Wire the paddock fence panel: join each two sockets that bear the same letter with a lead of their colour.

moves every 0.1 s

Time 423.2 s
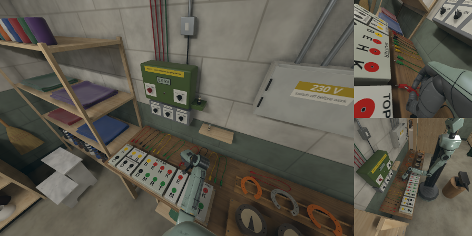C539 R516702370499599510459490591000t523541627i525569630m508553585r486548576e503670261 E438538

R489453516497507492500t500505499i500494498r500501499
R486450515497507489500t501506498i501494497m500500499
R485446510500506486500t501507498i502493497r500500499
R484442501503503483500t501508497i502492496
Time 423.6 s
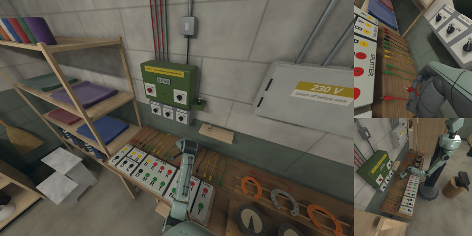C539 R511678374519598508467498594000t523542628i525569631m508553584r486549575e500667270 E438538

R483439493505499481500i501491496m500500499r500500499
R482438487506497480500t501509496i501490495
R481439486507496479500
R477444485507497479500t501510496i502489494r500500499
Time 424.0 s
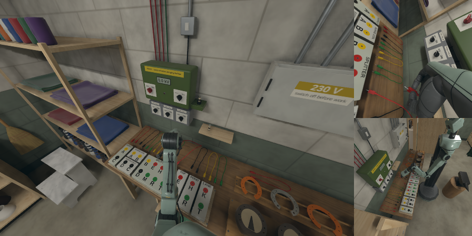C539 R504650370547586520463499593000t523542628i524568631m508553583r486549574e493665276 E438538

R472451484507498478500
R468455484508499478500t501511495i502488493m500500499
R467460484508499479500t501512494r500500499
R468463485507500479500t501513494i503487492m500500499
